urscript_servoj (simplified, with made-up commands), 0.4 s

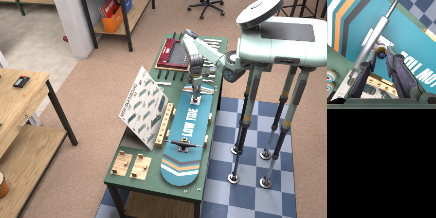R joints 31 105 -57 134 -56 101 -102, 435 187 134, 0 0 -100, -55 84 0, 23. Torso joints 602. Base. Camera 241 1451 1346, 21 -66 -72, -97 -24 -7
servoj([0.5352, 1.8302, -1.0006, 2.3461, -0.9778, 1.7632, -1.7767])
rq_move(207)
set_torso([0.602])
set_base([0.000, 0.000, 0.0000])

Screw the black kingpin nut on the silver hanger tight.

servoj([0.5090, 1.7914, -0.9966, 2.3561, -1.0030, 1.7955, -2.6032])
rq_move(208)
